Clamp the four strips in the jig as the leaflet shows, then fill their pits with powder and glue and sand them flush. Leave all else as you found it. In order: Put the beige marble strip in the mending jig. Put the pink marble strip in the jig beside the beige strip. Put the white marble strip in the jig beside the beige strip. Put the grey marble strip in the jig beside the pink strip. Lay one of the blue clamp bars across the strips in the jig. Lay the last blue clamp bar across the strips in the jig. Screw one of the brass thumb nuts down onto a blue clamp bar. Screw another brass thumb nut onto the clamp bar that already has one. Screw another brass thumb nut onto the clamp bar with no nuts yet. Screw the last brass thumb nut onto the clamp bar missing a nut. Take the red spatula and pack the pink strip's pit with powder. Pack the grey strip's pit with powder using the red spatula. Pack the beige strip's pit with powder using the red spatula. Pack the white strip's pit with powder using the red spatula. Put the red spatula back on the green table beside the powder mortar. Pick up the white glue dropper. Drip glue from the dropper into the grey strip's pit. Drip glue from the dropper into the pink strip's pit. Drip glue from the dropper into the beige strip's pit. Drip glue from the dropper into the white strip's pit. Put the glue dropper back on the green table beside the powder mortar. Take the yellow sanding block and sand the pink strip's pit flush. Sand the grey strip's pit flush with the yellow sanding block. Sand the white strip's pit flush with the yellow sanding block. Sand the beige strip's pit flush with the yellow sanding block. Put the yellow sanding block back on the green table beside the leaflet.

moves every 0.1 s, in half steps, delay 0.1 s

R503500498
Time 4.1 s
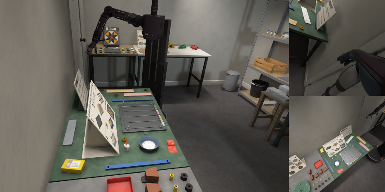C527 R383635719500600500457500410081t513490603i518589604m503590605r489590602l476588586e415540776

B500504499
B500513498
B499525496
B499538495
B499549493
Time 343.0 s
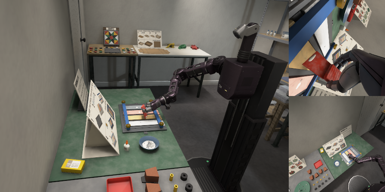C527 R511669529415545528468500405036t513513605i520561605m506561605r491536547l482535543e578627598

R485494506491500473500
R488486501496500483500
R472484497497500490500
R458484494499500494500
R468490497
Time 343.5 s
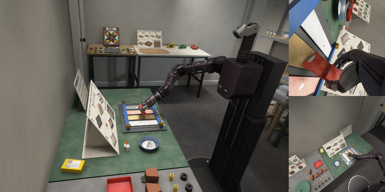C527 R507668530425561525468500405036t513513605i520561605m506561605r491536547l482535543e575622598

R488496499
hold
hold
hold
R514506503501500508500
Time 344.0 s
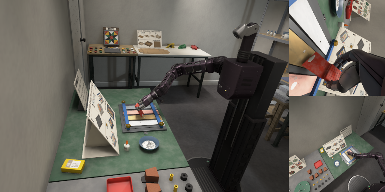C527 R503667529426562525468501405036t513513605i520561605m506561605r491536547l482535543e573620596

R525514511503500514500
R523514508503500514500
R512512501503500508500
hold
hold
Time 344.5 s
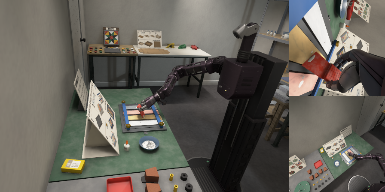C527 R506670531421556526468500405036t513513605i520561605m506561605r491536547l482535543e577625598

R502500498
hold
hold
R513498493506500517500
R523496488511500531500e515530495
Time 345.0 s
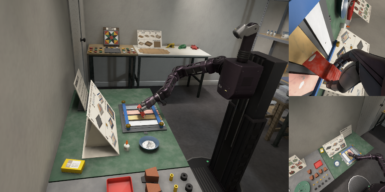C527 R506670531421555526468500405036t513513605i520561605m506561605r491536547l482535543e577626598

R530496485512500539500e519538494
R528498485512500537500
R522500480509500525500
R514502479
R510502477t506538486
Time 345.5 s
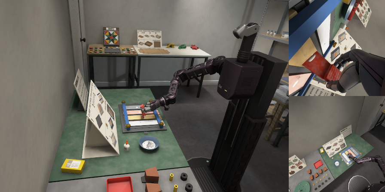C527 R511668527409529530468500405036t512513605i520561605m506561605r491536547l482535543e580634595

R508502479498500498500
R497502486494500483500
R485502494491500471500
R478504500488500463500
R477504504488500463500
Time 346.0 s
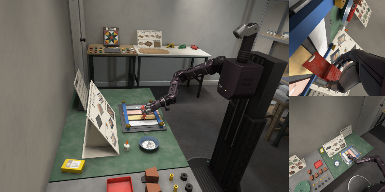C527 R511669524413539529468500405036t513513605i520561605m506561605r491536547l482535543e578632594

R483496504489500471500
R489486505494500483500
R478484516495500489500
R467486525497498492500
R474492521
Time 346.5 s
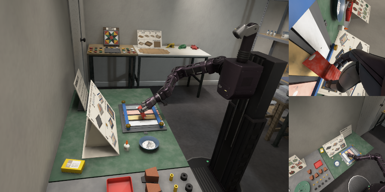C527 R505668527424560525468499405036t515513605i520561605m506561605r491536547l482535543e574623596

hold
hold
Rt502539486
hold
hold
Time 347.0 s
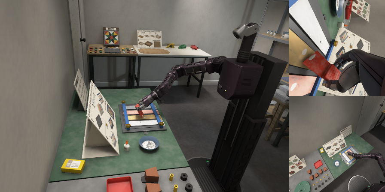C527 R503667529425561525469500405036t515513605i520561605m506561605r491536547l482535543e574622596

R499486494
R496474483
R484472460502498498500e473478467
R474482439504498496500t501538486e466480444
R471494431506496499500
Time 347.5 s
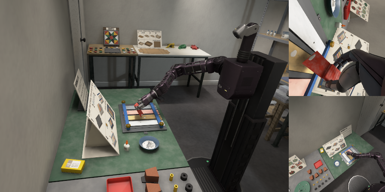C527 R499663522425562525469501405036t515513605i520561605m506561605r491536547l482535543e570619590

R478506439506496501500
R490518463504498504500
R499524486501500506500
R504518498502500504500
hold
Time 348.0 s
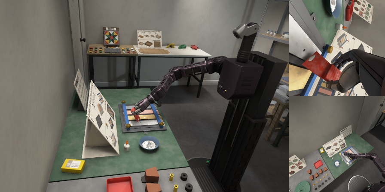C527 R496667514423559526471503404036t513513605i520561605m506561605r491536547l482535543e568622581

R504500498
hold
hold
R507504487499502506500
R512510477497502510500
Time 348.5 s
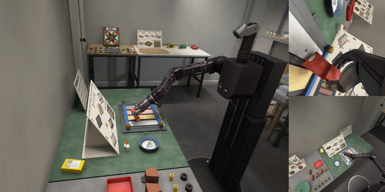C527 R497668513423558526470503405036t513513605i520561605m506561605r491536547l482535543e568623581

R514512479499502510500
R511510493
R506506499502500504500
R502502500
hold
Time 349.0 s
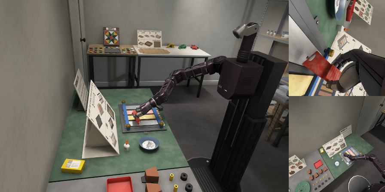C527 R498670511420554526470501405036t513513605i520561605m506561605r491536547l482535543e569627579

hold
R515498495506500515500
R525496493511500531500
R533496491512500537500
R533498493512500537500e518532498
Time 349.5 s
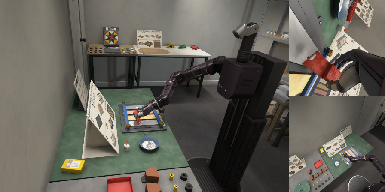C527 R502669510412538529469502405036t513513605i520561605m506561605r491536547l482535543e572632579

R528500499507500525500
R524500504
R521500510502500502500
R519500510500500498500
R505500511495500485500
